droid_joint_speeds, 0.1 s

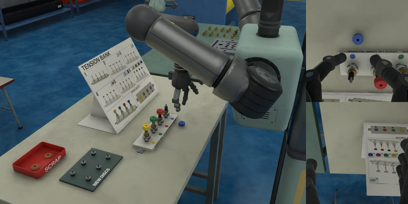R joints -26 146 27 84 -82 49 25, 528 -400 304, 0 0 -100, 0 100 0, 126, tips 0 -75 145, 23 74 147, 0 74 147, -23 74 147. L joints 116 -2 -98 115 -68 19 108, 335 -91 100, -1 -3 -100, 20 98 -3, 37, tips 0 30 145, 23 -102 129, 0 -24 147, -23 -99 132. Torso joints 672. Base. Camera 89 1028 701, 27 -84 -46, -95 -30 -1

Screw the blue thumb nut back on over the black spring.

[-0.01, 0.00, 0.01, 0.00, 0.01, 0.00, 0.01, 0.00, 0.000, 0.000, 0.000, 0.000, 0.000, 0.000, 0.000, 0.000, 0.000, 0.000, 0.000, 0.000, -0.20, -0.08, -0.23, 0.06, 0.14, -0.34, 0.21, 0.72, 0.000, -0.024, 0.004, 0.000, -0.007, -0.011, 0.000, -0.024, 0.004, 0.000, 0.000, 0.000, 0.003, 0.000, 0.000, 0.00]
